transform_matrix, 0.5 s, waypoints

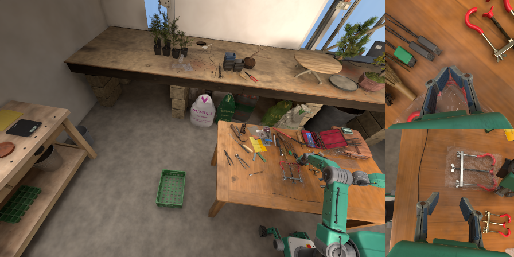R 445 89 965, 9 54 -84, 99 -16 0, 46. L 659 135 856, 31 -23 -92, -59 -81 0, 3. Base. Camera -115 1046 2086, 63 4 -78, 13 -99 6
right matrix: 0.135 0.987 0.089 0.445 0.827 -0.161 0.539 0.089 0.546 0.001 -0.838 0.965; gripper: 0.046
left matrix: 0.743 -0.591 0.313 0.659 -0.545 -0.807 -0.230 0.135 0.389 0.000 -0.921 0.856; gripper: 0.003
base: 0.000 0.000 0.000

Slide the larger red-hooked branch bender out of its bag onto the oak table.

left matrix: 0.757 -0.532 0.378 0.636 -0.476 -0.847 -0.238 0.150 0.447 0.000 -0.895 0.998; gripper: 0.001
